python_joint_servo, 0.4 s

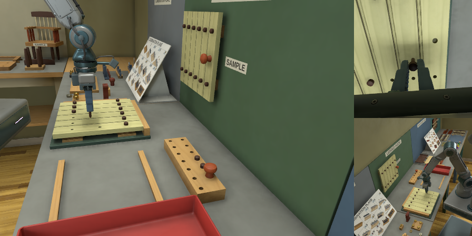R joints -52 22 -30 132 21 30 -7, 389 158 909, 1 0 -100, 22 -98 1, 13. Torso joints 526. Base. Camera 581 -661 1212, 11 92 -38, 99 -10 5
arm.servo_j([-0.913, 0.385, -0.523, 2.302, 0.369, 0.526, -0.119])
arm.gripper.move(0.013)
torso.move(0.526)
base.move(0.000, 0.000, 0.000)

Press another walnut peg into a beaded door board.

arm.servo_j([-1.135, 0.317, -0.553, 2.407, 0.349, 0.486, 0.073])
arm.gripper.move(0.000)
